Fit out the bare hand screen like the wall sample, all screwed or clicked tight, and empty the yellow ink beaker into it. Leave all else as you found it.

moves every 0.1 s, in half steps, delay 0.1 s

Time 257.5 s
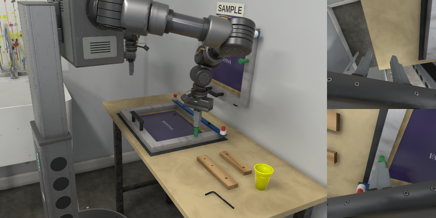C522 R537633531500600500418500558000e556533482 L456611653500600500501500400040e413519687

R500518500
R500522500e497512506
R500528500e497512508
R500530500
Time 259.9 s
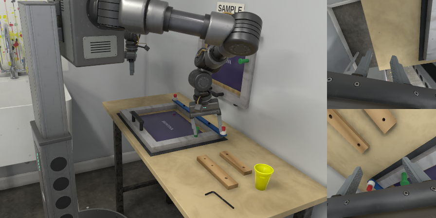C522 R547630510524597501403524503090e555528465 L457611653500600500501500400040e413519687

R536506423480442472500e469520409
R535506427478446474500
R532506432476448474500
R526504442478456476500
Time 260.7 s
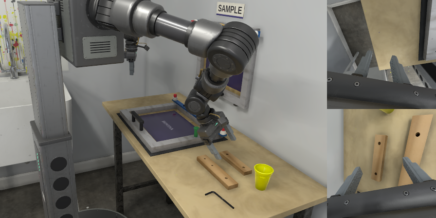C522 R559632482556583502441541430090e540532429 L457611653500600500501500400040e413519687

R525502448473464477500e466512462
R530500444470462477500e465522466
R533500437466458474500e465530470
R534500433462460473500e468532476
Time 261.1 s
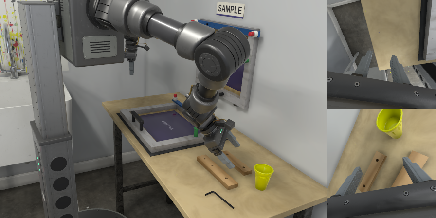C522 R565633470567574501468531410090e531535419 L457611653500600500501500400040e413519687

R534500433460462473500e469532480
R528502444466468476500e474528485
R519502461475476481500e481522491
R512500480484486489500
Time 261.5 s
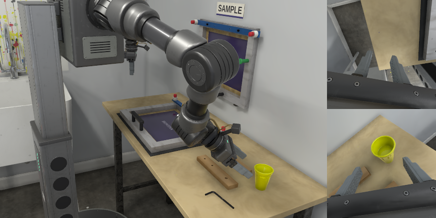C522 R571633456579561502497507400090e525540414 L457611653500600500501500400040e413519687

hold
hold
hold
hold
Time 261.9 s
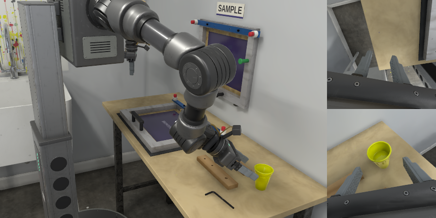C522 R573633453582557503504500400090e524541414 L457611653500600500501500400040e413519687

hold
hold
L496500499
hold
hold
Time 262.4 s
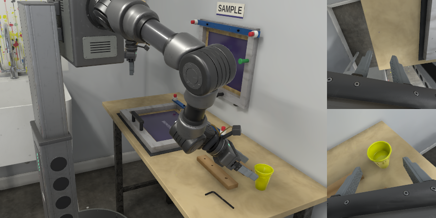C522 R573633453582557503504500400090e524542414 L457611653500600500501500400040e413519687

hold
R516514501
R534528502
R544532503
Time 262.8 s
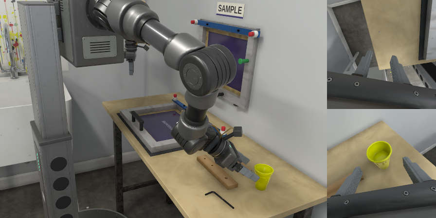C522 R575635453582557503504500400090e524542414 L456611653500600500501500400040e413519687

R542532503
R542530501
R540528501 L498500500
R534524502
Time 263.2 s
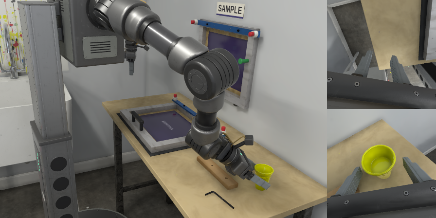C522 R585642454582557503504500400090e527545418 L457611653500600500501500400040e412519687

R526520502
R514510502
R504502499
R500500500
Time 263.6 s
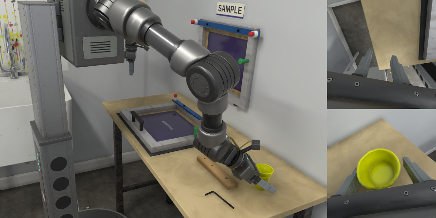C522 R589645454582557503504500400090e528548421 L457611653500600500501500400040e412519687

R500500500500500500496
hold
hold
R500498500500500500496
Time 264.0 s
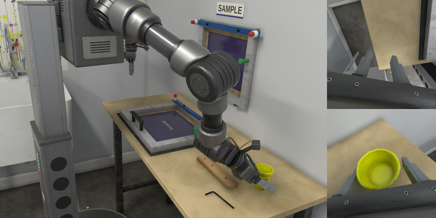C522 R589645454582557503504500400086e528548421 L456611653500600500501500400040e412519687

hold
R500500500500500500496
hold
R500500500500500500496
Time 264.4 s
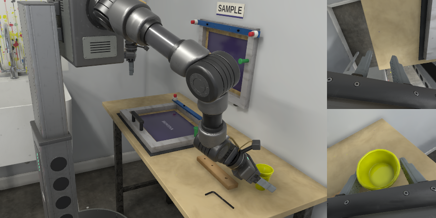C522 R590645454582558503504500400078e528548421 L456611653500600500501500400040e412519687

hold
R498500500500500500496
hold
R500500500500500500496
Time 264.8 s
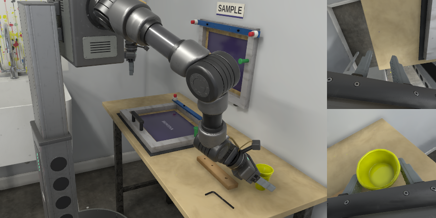C522 R589645454582558503504500400070e528548421 L456611653500600500501500400040e412519687

hold
R500500500500500500496
hold
R500498500500500500496
